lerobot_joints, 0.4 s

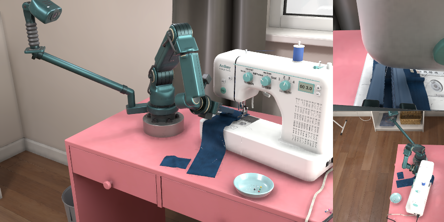R joints -12 38 120 63 75 21, 102 207 91, -49 77 -41, 84 54 0, 9. Camera 1266 -214 587, -91 16 -37, 19 98 -3
{"j1.pos": -12.3, "j2.pos": 38.1, "j3.pos": 120.4, "j4.pos": 62.5, "j5.pos": 74.8, "j6.pos": 20.8, "grip.pos": 11}

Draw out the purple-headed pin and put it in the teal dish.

{"j1.pos": -12.4, "j2.pos": 38.2, "j3.pos": 120.5, "j4.pos": 62.7, "j5.pos": 74.7, "j6.pos": 20.6, "grip.pos": 4}
